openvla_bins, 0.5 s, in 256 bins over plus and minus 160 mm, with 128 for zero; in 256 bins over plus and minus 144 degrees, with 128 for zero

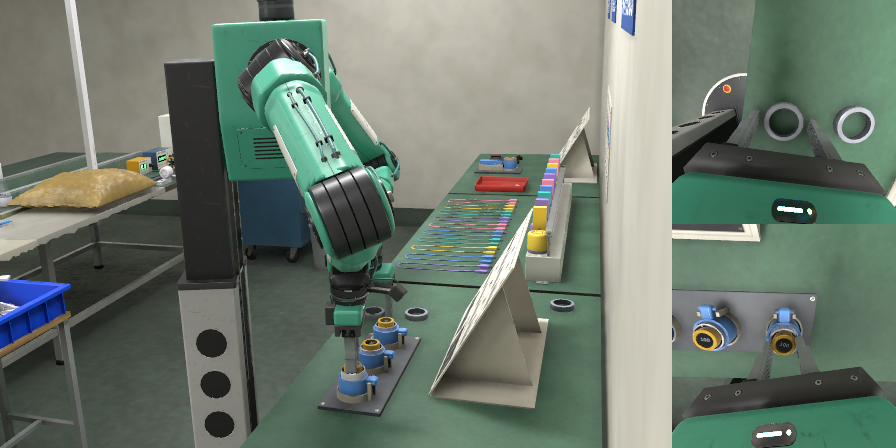R 30 255 1374, 4 96 27, -12 27 -96, 34. L 89 206 1775, 11 88 45, 95 4 -31, 71. Base. Camera 684, -5 -96 -26

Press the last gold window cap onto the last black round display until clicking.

128 133 130 128 128 128 103 128 128 128 128 128 128 73 128 128 128
